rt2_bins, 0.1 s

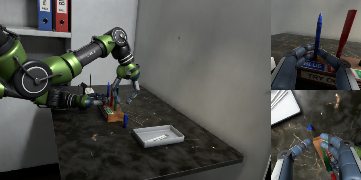R 584 72 873, -9 -1 -100, -97 21 9, 21, tips 0 -20 145, 12 19 147, -12 18 146. L 556 251 814, 97 26 0, 26 -97 -1, 4, tips 0 11 144, 12 -10 146, -12 -10 146. Base. Camera 347 -709 1161, 33 90 -29, 94 -31 9

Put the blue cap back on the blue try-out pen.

0 128 126 127 128 128 128 212 128 128 128 128 128 128 128 128 128 128 128 128 128 128 128 255 128 128 129 128 128 128 128 129 128 128 128 128
